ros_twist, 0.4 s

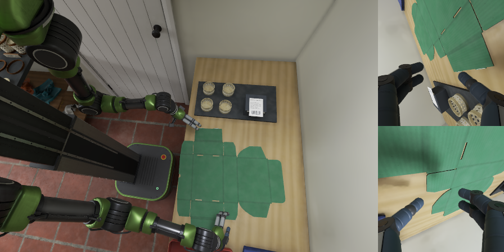R 675 -232 877, 37 51 -78, -30 86 42, 58, tips 0 -38 146, 12 37 146, -12 37 146. L 464 221 932, 79 -29 -54, -40 42 -82, 59, tips 0 38 146, 12 -37 147, -12 -37 147. Base. Camera 565 -126 1881, -13 33 -93, 99 15 -9

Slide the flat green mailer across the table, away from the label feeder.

right_twist: {linear: {x: -0.001, y: 0.001, z: -0.001}, angular: {x: 0.00, y: 0.00, z: 0.00}}
right_gripper: {position: 0.059}
right_thumb: {thumb_x: 0.000, thumb_y: 0.000, thumb_z: 0.000}
right_index: {index_x: 0.000, index_y: 0.000, index_z: 0.000}
right_middle: {middle_x: 0.000, middle_y: 0.000, middle_z: 0.000}
left_twist: {linear: {x: 0.148, y: -0.014, z: -0.056}, angular: {x: 0.37, y: -0.08, z: -0.84}}
left_gripper: {position: 0.059}
left_thumb: {thumb_x: 0.000, thumb_y: 0.000, thumb_z: 0.000}
left_index: {index_x: 0.000, index_y: 0.000, index_z: 0.000}
left_middle: {middle_x: 0.000, middle_y: 0.000, middle_z: 0.000}
cmd_vel: {linear: {x: 0.000, y: 0.000}, angular: {z: 0.000}}
